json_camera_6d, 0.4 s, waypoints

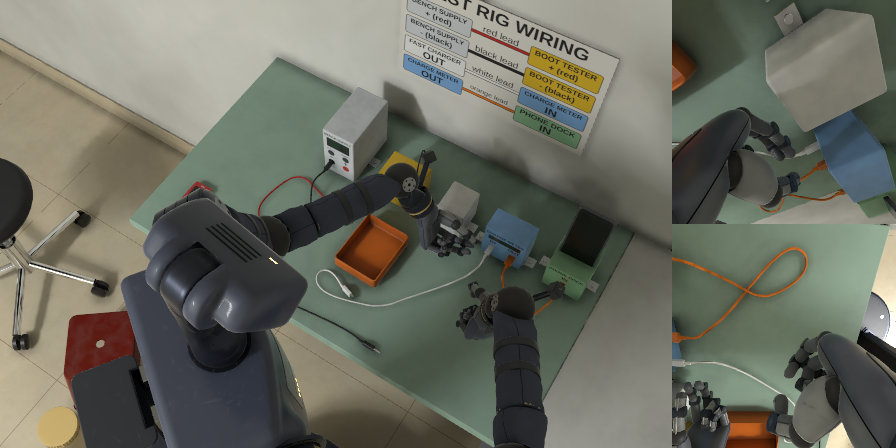R 266 148 1555, -34 -41 85, 16 87 48, 11, tips 18 29 106, 17 66 107, 6 43 74, -10 41 66, -21 39 60. L 288 42 1699, 87 49 -4, 21 -45 -87, 18, tips 16 -31 124, 23 -62 125, 7 -66 125, -10 -40 66, -21 -39 60. Base. Camera 1569, -3 -51 -86
{"right": {"position": [0.266, 0.148, 1.555], "rotation": [0.929, -0.293, 0.227, 0.157, 0.866, 0.475], "gripper": 0.011, "thumb": [0.018, 0.029, 0.106], "index": [0.017, 0.066, 0.107], "middle": [0.006, 0.043, 0.074], "ring": [-0.010, 0.041, 0.066], "little": [-0.021, 0.039, 0.060]}, "left": {"position": [0.288, 0.042, 1.699], "rotation": [0.448, -0.748, 0.490, 0.209, -0.445, -0.871], "gripper": 0.018, "thumb": [0.016, -0.031, 0.124], "index": [0.023, -0.062, 0.125], "middle": [0.007, -0.066, 0.125], "ring": [-0.010, -0.040, 0.066], "little": [-0.021, -0.039, 0.060]}, "base": [0.000, 0.000, 0.000]}

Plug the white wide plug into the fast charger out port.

{"right": {"position": [0.266, 0.149, 1.555], "rotation": [0.929, -0.293, 0.226, 0.157, 0.865, 0.476], "gripper": 0.011, "thumb": [0.018, 0.028, 0.107], "index": [0.017, 0.066, 0.107], "middle": [0.006, 0.043, 0.074], "ring": [-0.010, 0.041, 0.065], "little": [-0.021, 0.039, 0.059]}, "left": {"position": [0.248, 0.049, 1.653], "rotation": [0.615, -0.703, 0.357, 0.348, -0.164, -0.923], "gripper": 0.037, "thumb": [0.015, -0.021, 0.124], "index": [0.023, -0.073, 0.125], "middle": [0.007, -0.073, 0.125], "ring": [-0.010, -0.040, 0.066], "little": [-0.021, -0.039, 0.059]}, "base": [0.000, 0.000, -0.001]}
